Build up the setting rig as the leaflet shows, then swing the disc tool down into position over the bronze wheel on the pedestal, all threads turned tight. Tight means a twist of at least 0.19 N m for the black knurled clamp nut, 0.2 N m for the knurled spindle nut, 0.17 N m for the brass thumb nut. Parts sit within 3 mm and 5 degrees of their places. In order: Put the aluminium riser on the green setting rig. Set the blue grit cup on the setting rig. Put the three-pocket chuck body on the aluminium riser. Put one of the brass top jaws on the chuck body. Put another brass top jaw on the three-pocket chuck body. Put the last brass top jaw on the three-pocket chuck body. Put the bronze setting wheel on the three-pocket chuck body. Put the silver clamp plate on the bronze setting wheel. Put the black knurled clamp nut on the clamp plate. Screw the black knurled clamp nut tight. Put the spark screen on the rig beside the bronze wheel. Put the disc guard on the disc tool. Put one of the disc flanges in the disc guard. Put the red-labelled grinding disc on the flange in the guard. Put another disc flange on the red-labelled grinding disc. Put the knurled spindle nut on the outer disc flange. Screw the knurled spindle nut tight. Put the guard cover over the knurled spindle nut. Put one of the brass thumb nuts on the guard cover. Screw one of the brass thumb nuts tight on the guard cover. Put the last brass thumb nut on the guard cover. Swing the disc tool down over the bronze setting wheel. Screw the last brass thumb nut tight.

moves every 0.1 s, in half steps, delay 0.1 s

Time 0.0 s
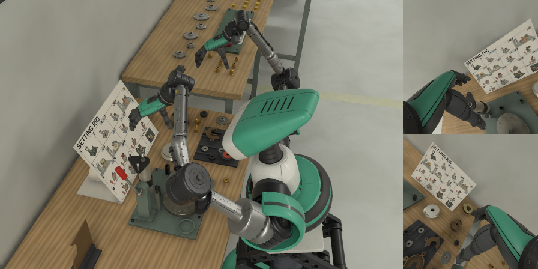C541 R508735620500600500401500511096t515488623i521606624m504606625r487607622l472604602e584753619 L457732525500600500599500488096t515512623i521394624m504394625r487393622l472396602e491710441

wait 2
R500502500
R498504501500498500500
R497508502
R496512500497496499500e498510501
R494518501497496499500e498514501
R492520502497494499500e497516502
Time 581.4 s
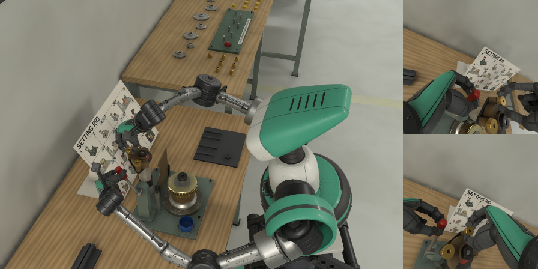C541 R438747514500600501423499563017t515531624i524563625m506564624r490543556l478542551e502727568 L432759495540529587583449479016t515469624i524438625m506438625r490457556l478458551e502773416

R500498500502612499500t501509498i499495499m500496499e510396393
R498494501500576500500t501503500i500498500m500498500e514426419
R500496500500530500500t500499500i500501500m500501500e512464465
R501498502500466500500t500499500e519474526
R501498502500416500500t501498499i500502499m500501499
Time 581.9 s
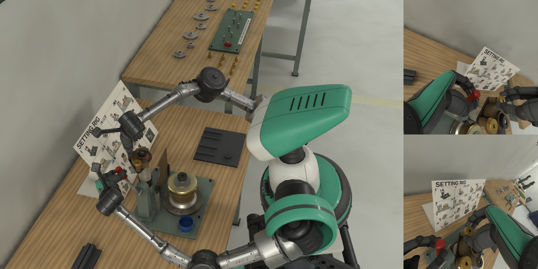C541 R438747514499600501474499597020t515529624i524564625m506565625r490543556l478542551e504707548 L432759495540529587583449479016t515469624i524438625m506438625r490457556l478458551e502773416

R501498502500388500500t500499500i500501500e538492603
R503500501499382498500
R503500501499380498500e540524606
R500498500499380498500t500499500m500499500r500500501l500500501
R500498500498380501500m500500501r500499502e530544582
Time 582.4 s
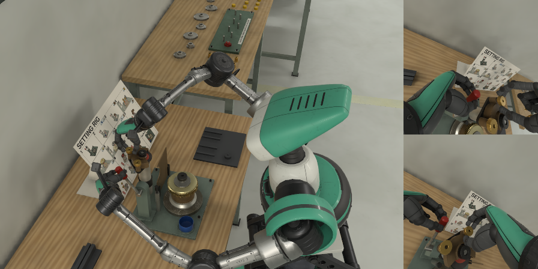C541 R438747514501600501406500534022t515528624i524566625m506566624r490543556l478542551e512707570 L432759495540529587583449479016t515469624i524438625m506438625r490457556l478458551e502773416

R499500503498382501500r500498502l500499502
R499500503498382501500t500498500r500500502l501499502
R499500503497382499500r500500501e498548524 Lt503477492i497511496
R498500501497382499500r500500501
R497500502497382499500i500501500r500500502l500500501
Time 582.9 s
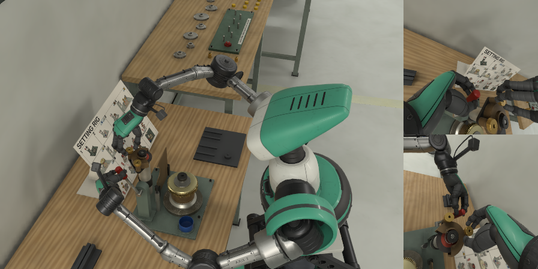C541 R438747514501600502422502438024t515527624i524566625m506566625r490542559l478541554e516718585 L432759495540529587583449479016t515469624i523438625m506438625r490457556l478458551e502773416

R498502501497380499500r500500502
R497500499497380499500t500502500i499498500m501498500r500499507l501498506e442522427
R497500499499380498500t500504500i499496500m501496500
R499500498499388498500m500496500
R501502497499424498500t500504500i500501500m500501500l500500501
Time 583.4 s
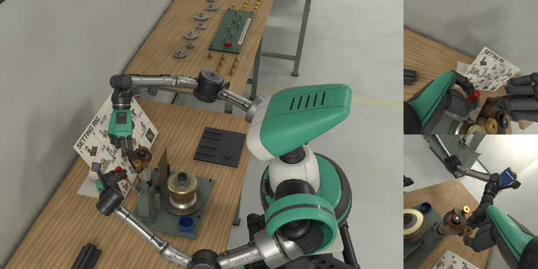C541 R438747514499600501522502402020t515529624i524565625m506564625r490540566l479539560e501725565 L432759495540529587583449479016t515469624i523438625m506438625r490457556l478458551e502773416

R502502499500470500500t500502500i500499500m500499500
R501500502502532499500t500509498i500497499m500497499r500500498l500501498e515496538
R501500502502580499500t501513496i499493498m500493497r500500497l501500497
R501500502500608500500t501514496l501500497
R503500501498618501500t502514496i499493498m500493497r500500497l501500497e561490599
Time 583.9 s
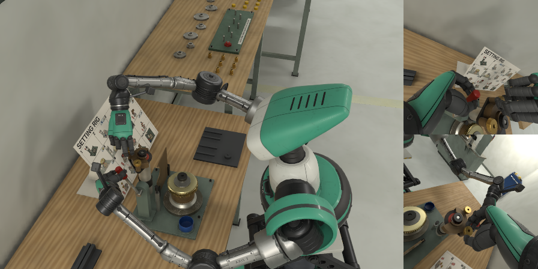C541 R438747514500600502502502400018t514530624i524563625m506563625r490540564l479539558e503725568 L432759495540529587583449479016t515469624i523438625m506438625r490457556l478458551e502773416

R502498499498620501500r500500497
R502498499498620501500l500500498
R501500497498618501500t503513496r500500497l500500498e537460525
R501500497499618503500
R501498497501620502500r500501497l500501498
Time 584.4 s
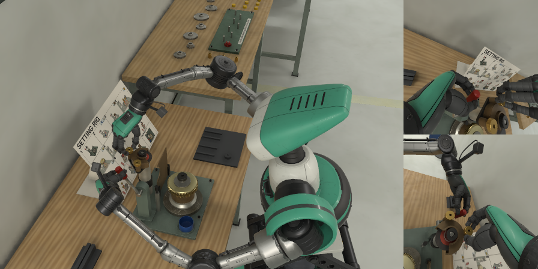C541 R438747514501600501416501446017t514531624i524563625m507563625r490540560l479539554e516719585 L432759495540529587583449479016t515469624i523438625m506438625r490457556l478458551e502773416

R501498497501620502500e492442454
R501498497501620502500
R499498498501620502500t504513496i498493498r500501498l500501499
R498498497501620502500e465462402
R498498497503620501500
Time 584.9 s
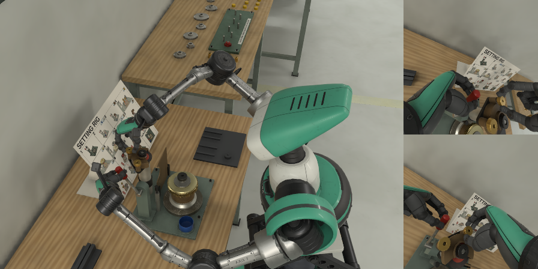C541 R438747514500600500415500553017t515530624i524563625m507563625r490542557l478541552e512705568 L432759495540529587583449479016t515469624i523438625m506438625r490457556l478458551e502773416

R499500498503620501500r499501499l500501499e468478383
R499500498503614501500e479476378
R499498498503578501500
Re498490455
R500498500500508500500
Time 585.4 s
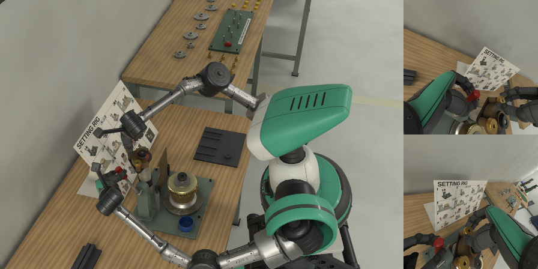C541 R438747514500600501475499597017t515531624i524564625m507563625r489542556l478542551e507701546 L432759495540529587583449479016t515469624i523438625m506438625r490457556l478458551e502773417

hold
hold
R499498498501504502500t501507498i499496499m500496499
R497498499501500502500t500501500i500499500m500499500
R497500499500462500500t500499500i500501500m500501500
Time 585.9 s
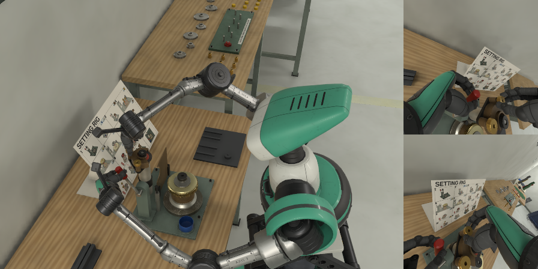C541 R438746514499600501476498597019t515530624i523564625m507564625r489542556l478542551e507700546 L432759495540529587583449479016t515469624i523438625m506438625r490457556l478458551e502773416

R500500500499416498500t501499500i500502500m500502500
R501500502499388498500t501498500i500502500e537490606
R501498502500382500500
R500498500498382501500e538520607
R500500500497382499500
